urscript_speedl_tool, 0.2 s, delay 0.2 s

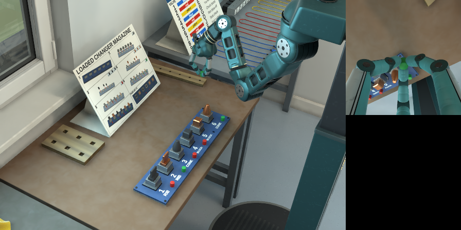R 174 1107 1648, -1 100 -2, 100 1 -9, 10, tips 0 -13 151, 12 7 151, -11 7 151. Base. Camera 1264, 3 63 77, 100 -5 0

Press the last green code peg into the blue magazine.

speedl(in_tool([0.000, 0.000, 0.000, 0.00, 0.00, 0.00]), a=5)
rq_move(255)
set_thumb([0.000, 0.000, 0.000])
set_index([0.000, 0.000, 0.000])
set_middle([0.000, 0.000, 0.000])
set_base([-0.185, 0.000, 0.01])
